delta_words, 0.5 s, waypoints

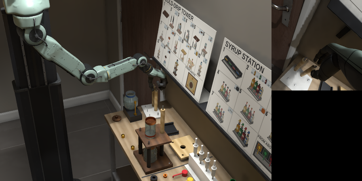R 117 1336 2133, -1 100 0, 93 1 37, 35, tips 20 29 149, 31 83 150, 8 83 150, -13 48 80. Base. Camera 1520, -1 54 84, 100 1 0

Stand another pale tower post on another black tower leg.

R down 30 tipaway 0 close 1t500501500i500500500m500500500r500500500 B500500500
